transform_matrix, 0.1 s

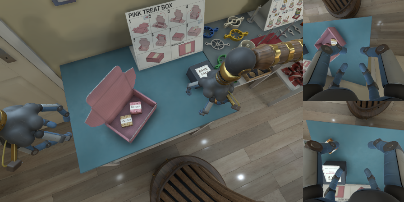R 405 -335 111, 3 0 -100, 89 45 3, 123, tips 0 -71 179, 71 0 179, 0 71 179, -71 0 179. L 690 200 217, -15 -27 -95, -33 92 -21, 63, tips 0 41 179, 41 0 179, 0 -42 179, -42 0 179. Base. Camera 388 53 763, 26 -28 -93, -71 -71 2
right matrix: -0.448 0.894 0.030 0.405 0.894 0.448 0.001 -0.335 -0.013 0.027 -1.000 0.111; gripper: 0.123; thumb: 0.000 -0.071 0.179; index: 0.071 0.000 0.179; middle: 0.000 0.071 0.179; ring: -0.071 0.000 0.179
left matrix: -0.931 -0.333 -0.150 0.690 -0.285 0.920 -0.270 0.200 0.228 -0.208 -0.951 0.217; gripper: 0.063; thumb: 0.000 0.041 0.179; index: 0.041 0.000 0.179; middle: 0.000 -0.042 0.179; ring: -0.042 0.000 0.179
base: 0.000 0.000 0.000

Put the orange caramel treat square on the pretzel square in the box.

right matrix: -0.372 0.928 0.010 0.375 0.928 0.372 -0.003 -0.376 -0.006 0.009 -1.000 0.111; index: 0.072 0.000 0.179
left matrix: -0.931 -0.333 -0.150 0.689 -0.286 0.920 -0.269 0.200 0.228 -0.207 -0.951 0.217; thumb: 0.000 0.042 0.179
